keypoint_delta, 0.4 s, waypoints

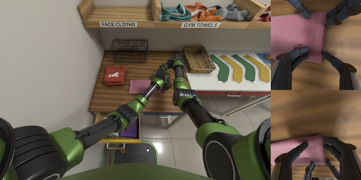R 212 741 579, -14 98 -15, 98 12 -14, 40, tips 0 -29 145, 12 28 146, -12 28 147. L 207 742 481, -16 95 25, 98 19 -7, 40, tips 0 29 145, 12 -28 146, -12 -28 147. Base. Head 0 57. Camera 1540, 0 84 54, 100 0 0

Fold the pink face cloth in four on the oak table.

R502510498504500500495499501t500500500i500500500m500500500 L501510500504500501495498500t500500500i500500500m500500500 B500500500 E500500
